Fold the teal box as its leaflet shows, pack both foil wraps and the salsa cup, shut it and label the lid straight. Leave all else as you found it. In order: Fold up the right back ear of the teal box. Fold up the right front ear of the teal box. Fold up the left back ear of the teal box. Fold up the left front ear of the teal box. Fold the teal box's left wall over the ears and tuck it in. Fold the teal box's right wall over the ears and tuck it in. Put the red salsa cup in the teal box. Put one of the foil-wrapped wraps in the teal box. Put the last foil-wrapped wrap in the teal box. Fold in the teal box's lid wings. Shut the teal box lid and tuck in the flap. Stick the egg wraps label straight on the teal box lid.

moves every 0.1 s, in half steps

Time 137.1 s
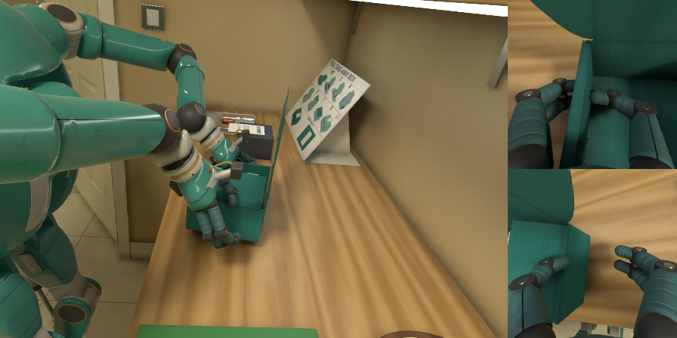C527 R496594382553581527499532405061t500461636i512539640m488539640e437526301 L509611444575566492490500400005t500504625i512482632m488483632e446553518

R494492521512496505500t500480499 L490514472
R497496524512496505500t500481499
R504506517507498507500t500499499 Lt500491494i500516491m500519490
R506510520506498505500t500509499 Li500515492m500518491
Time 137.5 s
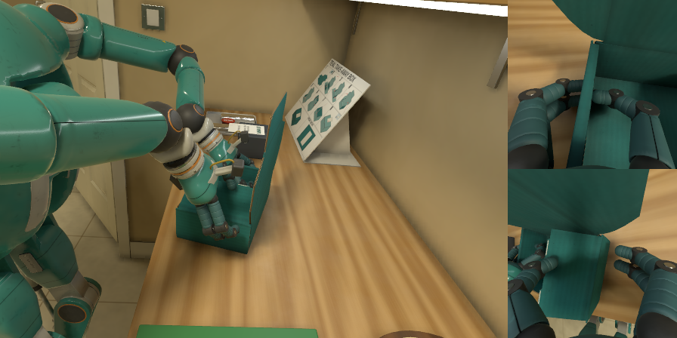C527 R495593386549580535501540408079t500443635i512539640m488539640e436526300 L508611441574566490488499401005t500507626i512486632m488485632e447554517

R508516524507498504500t500513499
R509522522t500512498
R511526518500500500500t500510499e519512520
R512528517491504498500t500509501e524512530
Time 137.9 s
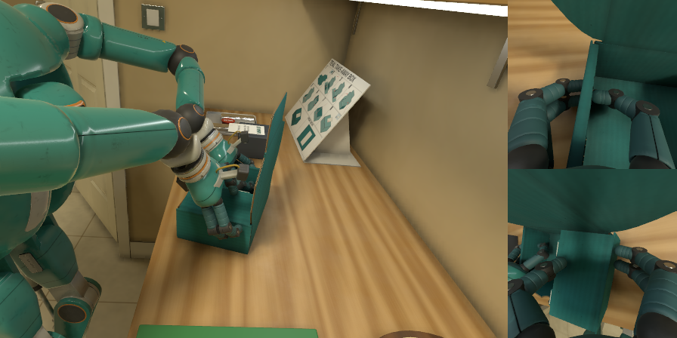C527 R497596391547579538502543410065t500457634i512539640m488539640e440529304 L508611441574566490488499401005t500507626i512486632m488485632e447554517

R515528516481506494500e533514541
R513522512480506492500t500505503
R506514505
Rt500501503
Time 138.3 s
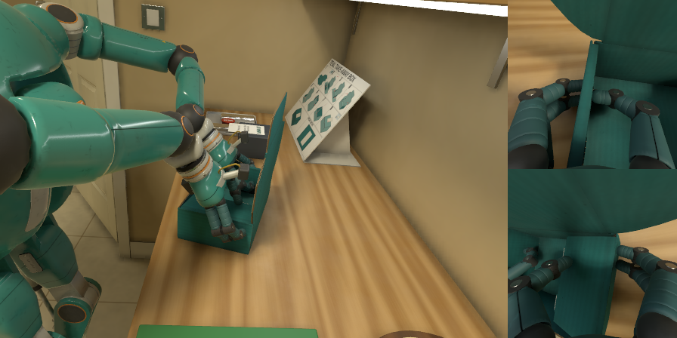C527 R499600393552581527500532405060t500463637i512541640m488540640e445531310 L508611440574566491488499401005t500507626i512486632m488485632e448554517

R503504500500500500500m500498500
Ri500497501
R501504501t500499500i500497500
R500508500494506500500t500501496i500498500
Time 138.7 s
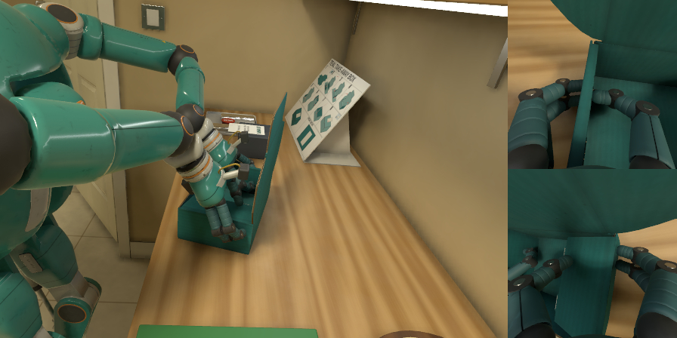C527 R499600393552581527499532405060t500463639i512540640m488540640e445531310 L508611440574566491488499401005t500507626i512486632m488485632e448554517

R496512499486514498500t500507498i500491499m500491499
R493516496480520495500t500517495i500484497m500484497
R493516493477522495500t500522493i500480495m500480495
R496516496477518495500t500516495i500486497m500485497
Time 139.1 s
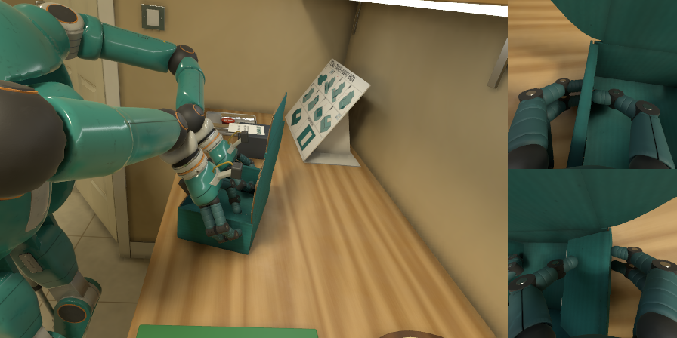C527 R498603392557582509487519403039t500474634i512530638m488531638e449533317 L508611440574567491488499401005t500507626i512486632m488485632e448554517

R500516500479512497500t500508497i500489497m500488497
R500518503479508497500i500491496m500490496
R502522504479506497500t500502499
R502520504483504498500t500509492i500484488m500484488
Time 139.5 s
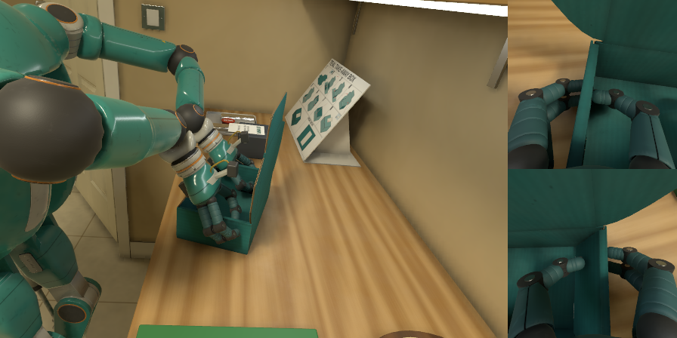C527 R498605390560579490480503402026t500481631i512525636m488525636e453534326 L508611440574566490488499401005t500507626i512486632m488485632e447554517

Rt500507494i500487491m500488491
Rt500507496i500487493m500488493 Lt500489493i500514493
Rt500502500i500492497m500493498
Rt500501500i500494498m500495499
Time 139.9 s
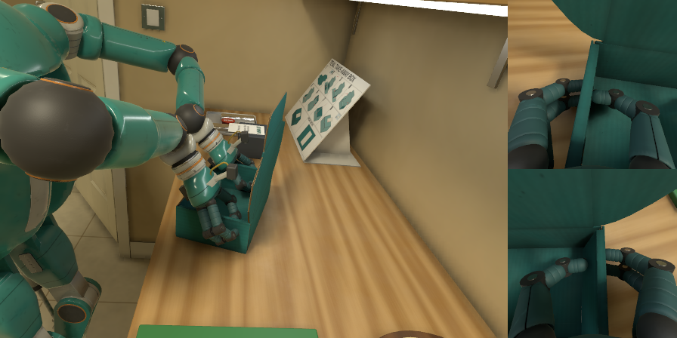C527 R498607390560579487479500402018t500485628i512520631m488520631e454535328 L508611441574566490488499401005t500507625i512486632m488484632e447554517

R498506509497500500500t500500501i500497499m500497499
R496512504492502500500t500499499i500499499m500499499
R493518502487502499500t500498499i500501499m500501499e508502529
R491522498486502501500t500497501i500499499m500499499
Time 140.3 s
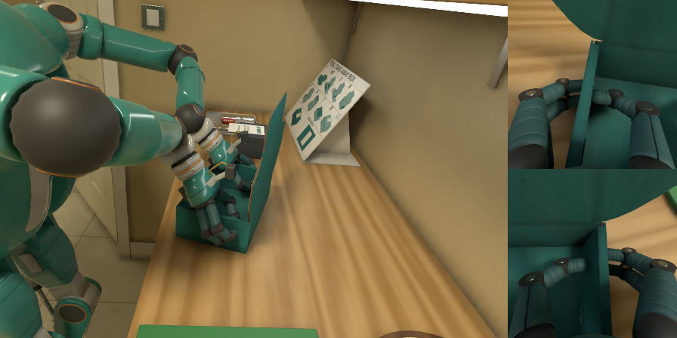C527 R497608390561577482478494403021t500484628i512522631m488521631e455535332 L508611441574566490487499401005t500507625i512486632m488485632e447554517

R495516493492502500500t500504499i500493497m500494498
R497512492500500500500t500511496i500487495m500489496
R498510490506500500500t500517491i500484493m500486494
R498510490508500500500i500486493
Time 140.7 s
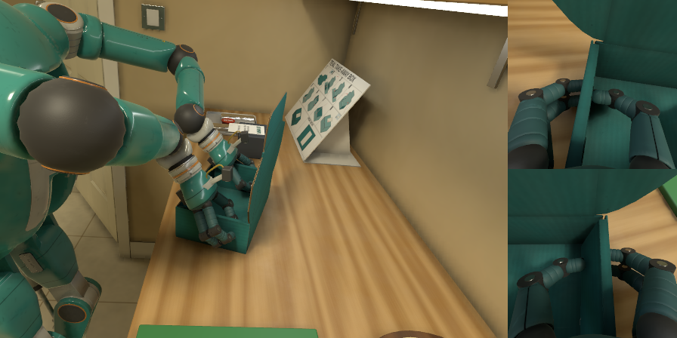C527 R497609389562576481478494403020t500482628i512520631m488519630e455535332 L508611441574566490487499401005t500507626i512486632m488485632e447554517

R498510490513500498500i500487494
R498508493517500496500
R497506494520500496500t500513493i500490496m500491496
R497504497521500498500i500491497m500491497
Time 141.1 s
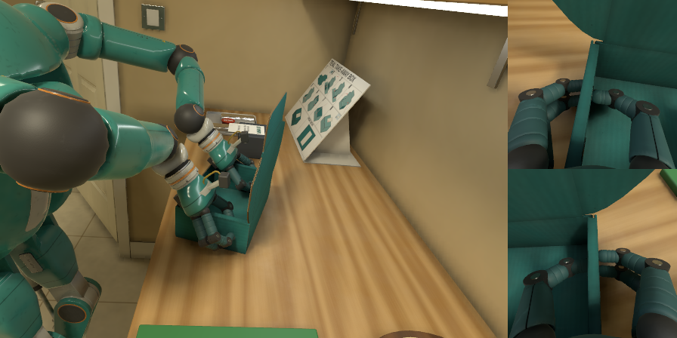C527 R497610388564576489477506403006t500491625i512513628m488514627e453537325 L508611441574566490487499401005t500507625i512486632m488485632e447554517

R497502500522500496500t500509495i500492498m500491498
R499504499522500496500t500510494i500492498m500490497
R499504499524500498500t500511493i500491497m500489496
R499504499524500498500t500512492m500487496
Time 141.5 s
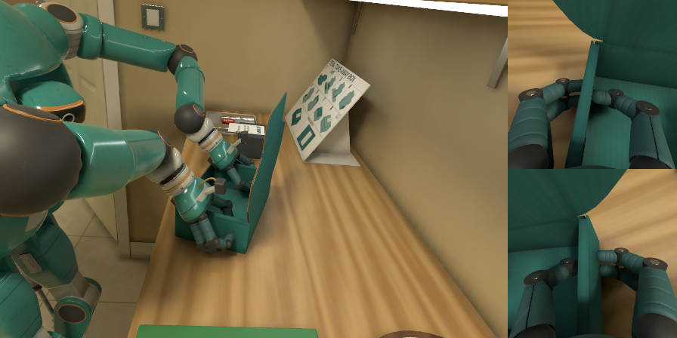C527 R497610388566575501478522405006t500490627i512512629m488515629e449539318 L508611441574566490487499401005t500507625i512486632m488485632e447554517

R499504499524498498500
R499502499524498498500
R500502500520500499500t500514489i500492497m500486494
R500504500
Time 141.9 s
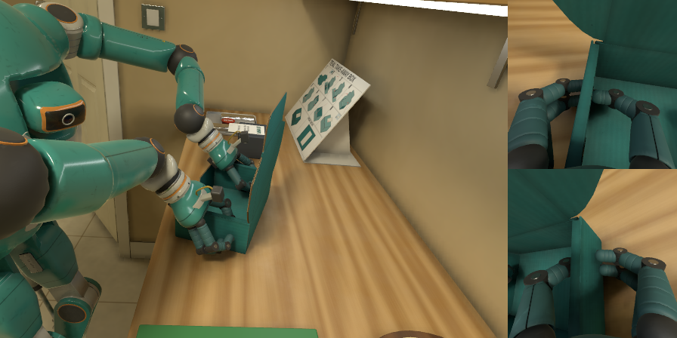C527 R496609388568573512479535409008t500489629i512511629m488516630e445541312 L508611441574566490487499401005t500507625i512486632m488485632e447554517

R500504500507500498500
hold
Ri500494498
hold
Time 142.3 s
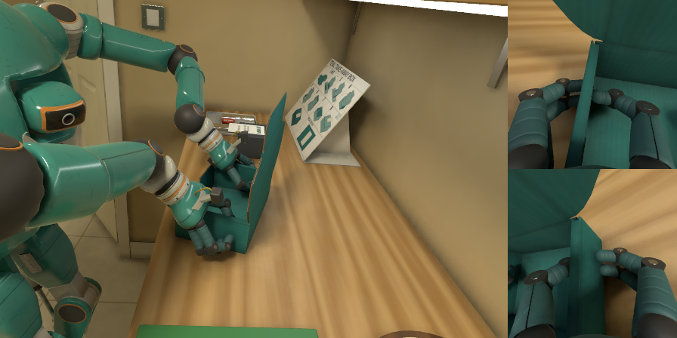C527 R496609388568572513479536409008t500489629i512511629m488516630e445542311 L508611441574566490487499401005t500507625i512486632m488485632e447554517

R500506500496502499500t500512490i500497499m500488496e509498511
R500508500483504495500t500510491i500499500m500490497e520498532
R500508497473504491500t500508492i500500501m500492498
R498510496470504491500t500507494i500501501m500494499 Lt500489492
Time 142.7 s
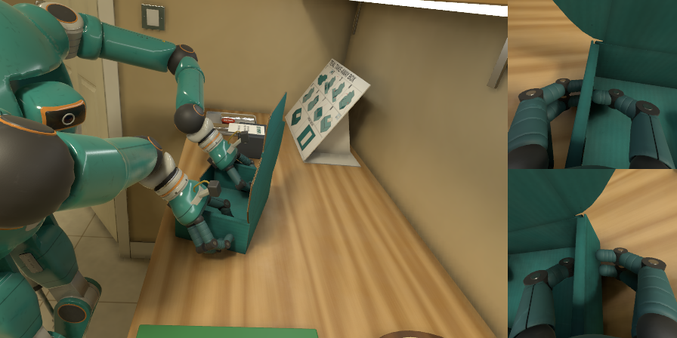C527 R496610388572569500479522405007t500490628i512512630m488515629e449541317 L508611440574566490487499401005t500507626i512486632m488485632e447554517

R500510494469506493500t500506495i500501501
R498510493467506491500t500505496i500501501m500496500
R498512493470504494500m500498500
R498516493476502500500t500505497i500498498m500500501
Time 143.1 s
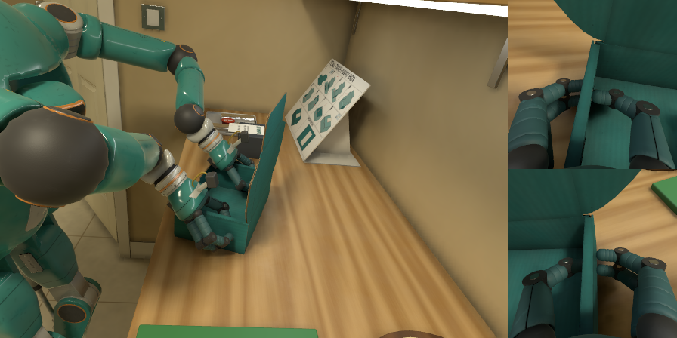C527 R496609387574566486479503402007t500489628i512513631m488512630e453541327 L508611440574566490487499401005t500508625i512486632m488485632e447554517

R500520494479504499500t500505497
R500522494479506497500t500503499m500499499
R501526496476506497500
R503528494474506495500 Li500513494
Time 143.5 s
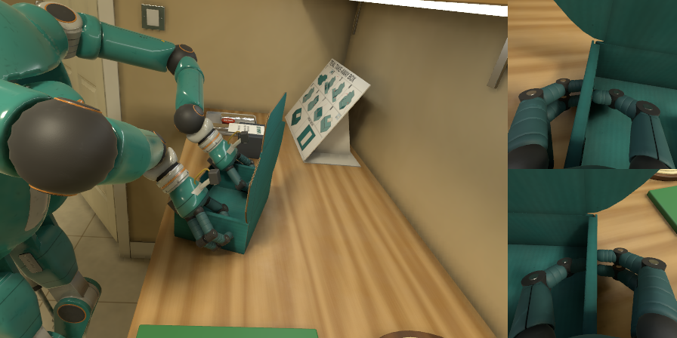C527 R496609387572566480480491402007t500487628i512512629m488512629e454540330 L508611440574566490487499401005t500508625i512486632m488485632e447554517

R501530496479508494500
R501530496486508492500
hold
R503528494
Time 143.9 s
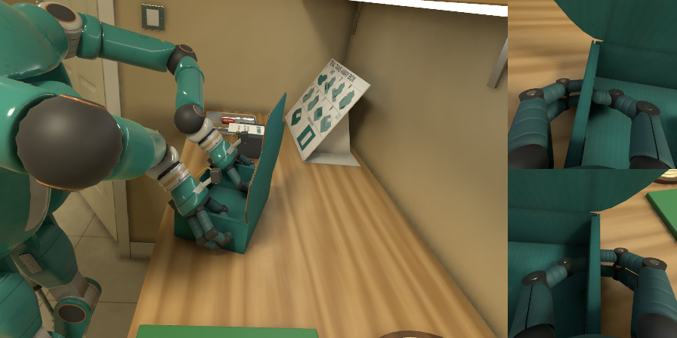C527 R496610387571567477481488403007t500488629i512512629m488511629e455540332 L508611440574566490487499401005t500508625i512486632m488485632e447554517

hold
hold
R503520494493504493500t500508496i500496498m500497499 L500512500t500490492i500512494m500516492
R503512497497502497500t500512493i500493496m500494497 L500508500
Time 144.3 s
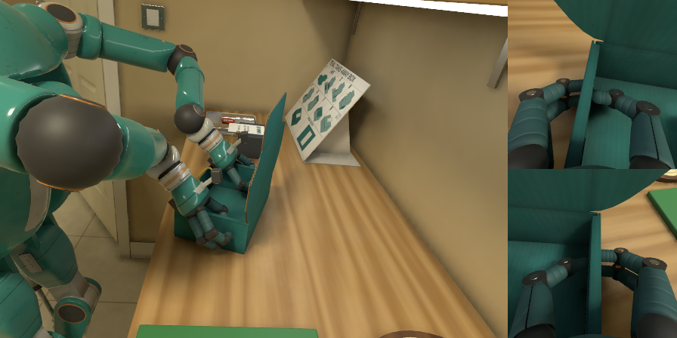C527 R496610387570568478481488403006t500488628i512513629m488511629e455540332 L508611440574566490487499401005t500508625i512486632m488485632e447554517

R506504497497500497500m500494497 L500504500500498500500t500491493i500511495m500515493
R510498495499496499500t500512493i500491496m500494497 L497502500t500491494
R515498492499490499500i500490496m500493497 L493502499500494500500i500510495
R515498492497486497500 L490502499500492500500t500490493i500510496
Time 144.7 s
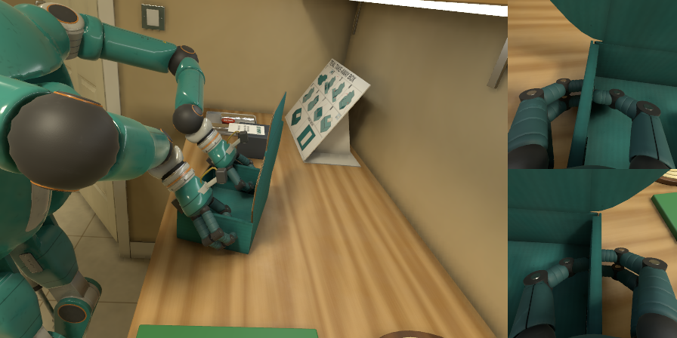C527 R498609386570569482487488402005t500490629i512513630m488511629e454538329 L507611440574566492490500401005t500508626i512486632m488486632e448554516

R515502492499484499500 L487502499500492500500
R518504495499484499500 L487504499499494501500
R520506494499484499500 L487504499499494501500
R518506492499484499500 L487506499499494501500
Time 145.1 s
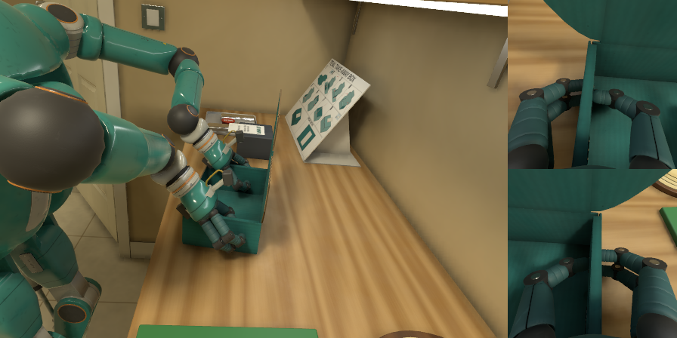C527 R502609385573568491498488401005t500489629i512513630m488510629e453536325 L505611440574567497496500400005t500508626i512486633m488486632e448555514

R512504492500488500500 L490506499
L494506500500500500500
Li500510495m500512494
hold
Rt500510493i500491495 Lt500491493i500509495m500511494
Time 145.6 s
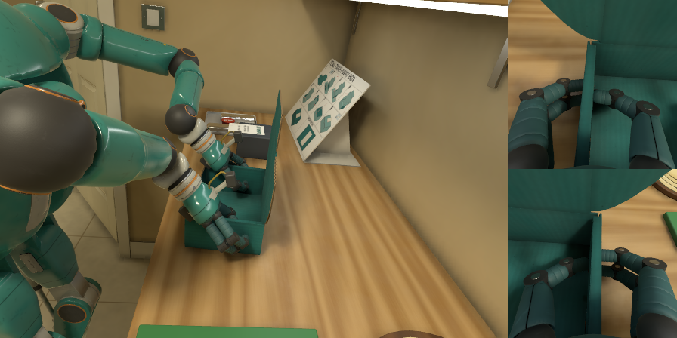C527 R503609385573568493502489401005t500489629i512513630m488510629e452535323 L504611440574567499498501400005t500508626i512486633m488486633e449555513

R501506499504502498500t500505497i500496498m500497498 L502506504t500496497i500504498m500505498
R501508499508504497500t500499500i500501500m500501500 L503508506499504499500t500501500i500500501m500500499
R499508499513506498500t500498500i500502500m500502500e498508493 L506508508t500502500i500498500m500498500
R499506499514508497500t500499500i500501500m500501500e497508492 L506508511t500501500i500501500m500500499
